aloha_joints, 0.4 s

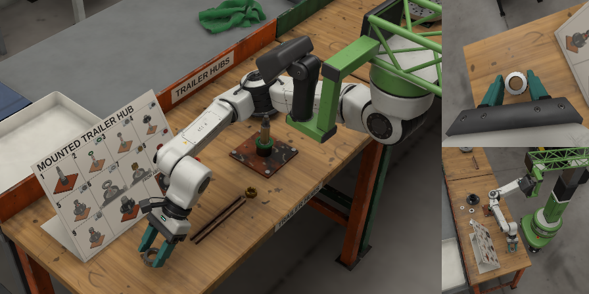R joints 0 74 -94 98 -117 54 18, 627 485 59, 7 58 -82, 99 -11 0, 49. Torso joints 442. Base. Camera -147 1054 1280, 51 -53 -68, -72 -69 0
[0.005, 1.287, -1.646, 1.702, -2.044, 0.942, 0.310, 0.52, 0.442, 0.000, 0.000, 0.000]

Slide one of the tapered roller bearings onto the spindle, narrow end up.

[0.304, 1.354, -1.660, 1.958, -1.945, 0.971, 0.241, 0.44, 0.442, 0.000, 0.000, 0.000]
